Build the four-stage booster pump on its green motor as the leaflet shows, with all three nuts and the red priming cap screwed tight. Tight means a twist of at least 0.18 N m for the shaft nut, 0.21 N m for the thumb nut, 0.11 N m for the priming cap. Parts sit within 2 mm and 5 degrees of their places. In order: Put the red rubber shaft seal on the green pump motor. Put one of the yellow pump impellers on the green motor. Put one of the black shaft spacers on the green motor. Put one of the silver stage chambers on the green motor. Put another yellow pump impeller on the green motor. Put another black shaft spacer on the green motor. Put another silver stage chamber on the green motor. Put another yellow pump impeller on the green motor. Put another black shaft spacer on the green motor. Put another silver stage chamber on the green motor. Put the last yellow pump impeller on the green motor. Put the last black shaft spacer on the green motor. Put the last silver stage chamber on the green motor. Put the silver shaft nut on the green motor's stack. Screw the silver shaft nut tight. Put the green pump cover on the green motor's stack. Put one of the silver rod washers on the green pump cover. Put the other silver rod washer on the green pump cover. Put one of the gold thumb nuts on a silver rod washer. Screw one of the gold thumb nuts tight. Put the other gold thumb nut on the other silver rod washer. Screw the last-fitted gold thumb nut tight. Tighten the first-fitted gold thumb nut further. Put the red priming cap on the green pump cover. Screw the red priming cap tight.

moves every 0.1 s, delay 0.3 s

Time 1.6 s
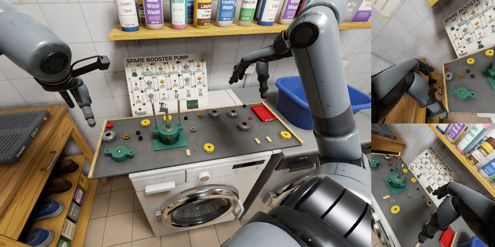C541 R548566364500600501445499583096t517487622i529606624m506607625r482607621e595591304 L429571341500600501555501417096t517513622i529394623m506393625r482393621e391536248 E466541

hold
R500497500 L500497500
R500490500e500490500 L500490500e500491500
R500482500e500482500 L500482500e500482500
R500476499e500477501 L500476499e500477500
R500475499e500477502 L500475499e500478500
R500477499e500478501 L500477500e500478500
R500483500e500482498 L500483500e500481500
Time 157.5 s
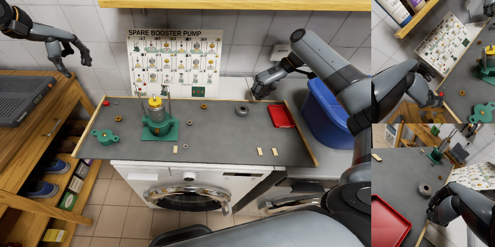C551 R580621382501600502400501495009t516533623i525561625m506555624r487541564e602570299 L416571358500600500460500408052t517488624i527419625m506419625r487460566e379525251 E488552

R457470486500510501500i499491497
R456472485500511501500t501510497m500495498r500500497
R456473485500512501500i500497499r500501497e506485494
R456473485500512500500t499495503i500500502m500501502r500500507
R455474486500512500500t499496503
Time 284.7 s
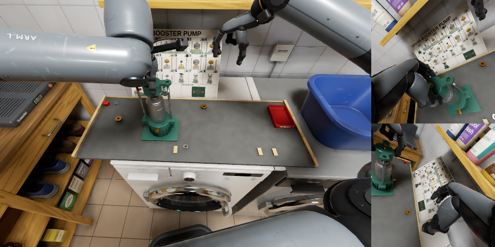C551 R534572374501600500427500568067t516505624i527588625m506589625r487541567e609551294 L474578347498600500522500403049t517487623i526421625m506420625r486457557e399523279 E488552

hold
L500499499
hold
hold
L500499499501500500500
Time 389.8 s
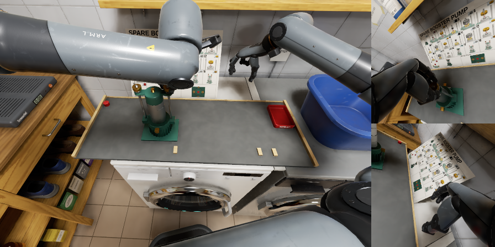C551 R556600389501600500427500568067t516505624i527588625m506589625r487541567e610560292 L486581347500600500556500417018t517472623i525436625m506437624r487460564e415525291 E488552

L500500499499543499500
L500500498499550499500
L500500498500551499500r500499498e467511479
L500500498500551499500
L499500498500550499500
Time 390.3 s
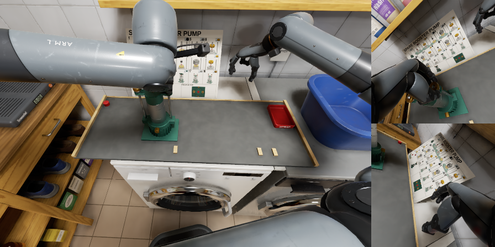C551 R556599389500600500427500568067t516505624i527588625m506589625r487541567e610560293 L486581347500600499508499400018t517472623i525437625m506437625r487460559e406526286 E488552

L499500498500548499500t501483495r500499499
L499500499500547499500
L499500499499547499500e504526512
L499500499499548500500
L499500499499550500500
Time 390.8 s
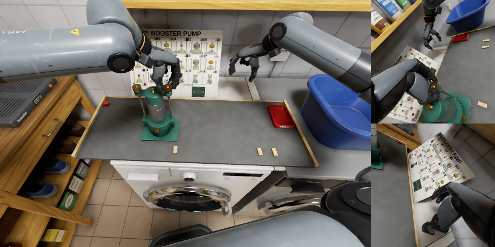C551 R556600389500600500427500568067t516505624i527588625m506589625r487541567e610560292 L485581347499600501425500434018t518471623i525436625m506437625r487458557e394532278 E488552

L499500499499551500500
L498500499499552500500
L498500499499552500500e543506526
L499500499499540500500e536496518
L499500499500519501500
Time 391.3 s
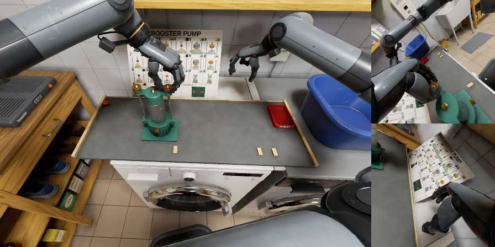C551 R556600389501600500427500568067t516505624i527588625m506589625r487541567e610560292 L485581347500600501402500520018t517471623i525436625m506437625r487458557e401545288 E488552

L499500499500505501500
hold
hold
Lt501491498i500505499m500505498
Lt501500500i500500501m500501500
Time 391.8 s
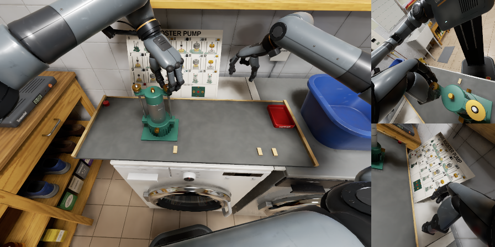C551 R556599389501600500427500568067t516505624i527588625m506589625r487541567e610560292 L485581347500600500422500562018t517471623i525437625m506437625r487458557e415545296 E488552

Lt500501500i500499500m500499500
Lt500501500i500498500m500498500
Lt500502500i500498499m500498500
Lt500502500i500497500m500497500
Lt500506500i501494500m500493500r500501504
Lt500504500m500493499r500501505
Lt500502500m500496499r500502506
Lm500500499r500501506
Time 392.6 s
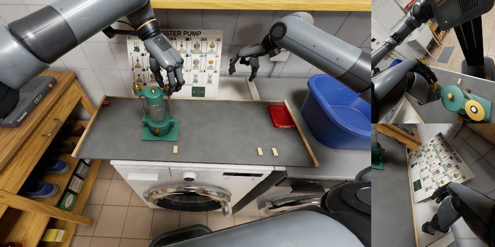C551 R556599389501600500427500568067t516505624i527588625m506589625r487541567e610559292 L485581347500600500422500562025t517475623i525433625m506432625r487458557e416545296 E488552

L500500500500488500500m500501500
L500500500500467500500
L499500499501452500500e458491476
L498499499501447500500r500500501
L499499499501447499500
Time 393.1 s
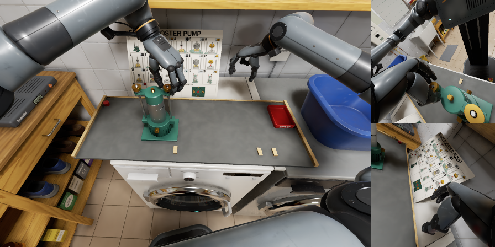C551 R556599389500600500427500568067t516505624i527588625m506589625r487541567e610559292 L485581347499600499414500550033t517478623i526428625m506428624r487460566e413545295 E488552

L501499499500449499500e475476473
L502499499500451499500
L502499500501453499500
L501499500501454500500
L501499499501452500500e505492502
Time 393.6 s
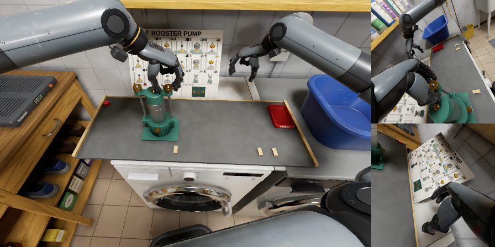C551 R556599389501600500427500568067t516505624i527588625m506589625r487541567e610559293 L484581347499600499409499458033t517478623i526428625m506428624r487460567e396537282 E488552

L501499500501450500500
L502500501501448500500
L502500502501446501500e532488522
L501499502501446501500
L501499501501447501500e544488522
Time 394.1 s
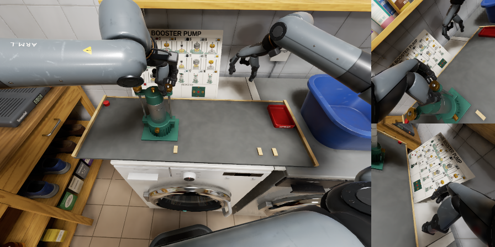C551 R556599389501600500427500568067t516505624i527588625m506589625r487541567e610560293 L485581347501600499477499403033t517478623i526428625m506428624r487460567e396530280 E488552

L501499500501464502500
L500498500500486502500
L499499500500497501500
hold
hold
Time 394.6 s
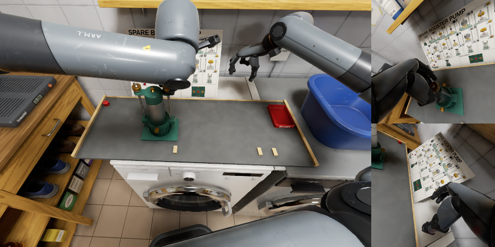C551 R556599389500600500427500568067t516505624i527588625m506589625r487541567e609559292 L485580347500600500555500417033t517478623i526428625m506428624r487460567e414524290 E488552

Lt500499500i500503499m500501500
Lt500495500i499507499m500505500
Li499506500
Lt500496500m500505500
Lt500501500i500504500m500505500
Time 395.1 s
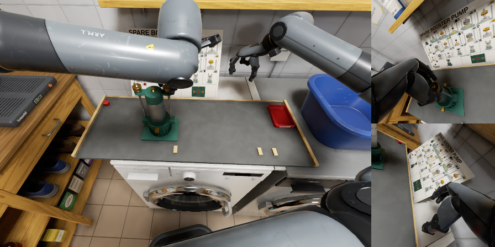C551 R556599389501600500427500568067t516505624i527588625m506589625r487541567e610559293 L485580347500600501556501417031t517477623i526430625m506428624r487460567e415524290 E488552

Li499505500m500505500
Li499506500m500505500
L500500499500505500500t500499500i500501500m500501500
L500500499500513499500t500492499i500503499m500502499r500500499
L500500498499528499500t501485497i500506498m500504498r500500497
